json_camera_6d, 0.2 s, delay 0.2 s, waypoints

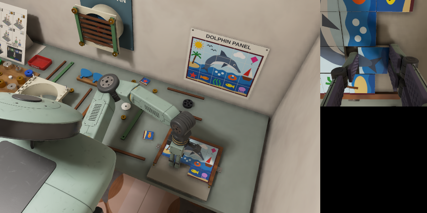R 70 219 1144, -4 65 76, -39 69 -61, 44. Base. Camera 1040, 4 -65 -76
{"arm": {"position": [0.070, 0.219, 1.144], "rotation": [0.920, 0.322, -0.223, -0.390, 0.690, -0.610], "gripper": 0.044}, "base": [0.000, 0.000, 0.000]}

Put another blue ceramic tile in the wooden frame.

{"arm": {"position": [0.070, 0.219, 1.144], "rotation": [0.920, 0.321, -0.225, -0.390, 0.689, -0.611], "gripper": 0.054}, "base": [0.000, 0.000, 0.000]}
